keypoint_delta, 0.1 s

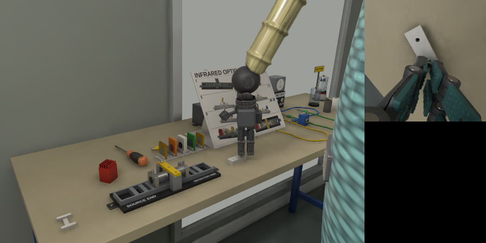R 212 391 882, 7 100 -1, 14 0 99, 8. Camera 433, 0 32 95, 100 0 0

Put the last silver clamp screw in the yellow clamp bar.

R496472496502500504497501496
